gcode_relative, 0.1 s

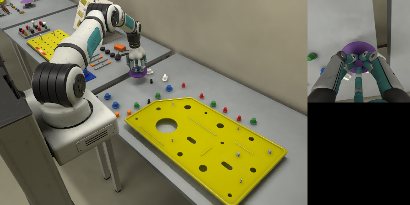R 604 459 38, 1 0 -100, 91 42 1, 19, tips 0 -16 145, 16 -6 146, 10 14 145, -11 14 146, -16 -5 145. Base. Camera -93 -666 885, 44 63 -64, 79 -61 -6

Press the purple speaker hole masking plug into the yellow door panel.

G91 G1 X-6.3 Y-17.2 Z10.0 A0.0 B0.0 C0.0 S3.9
M100 (thumb) 0.0 -0.3 -1.1
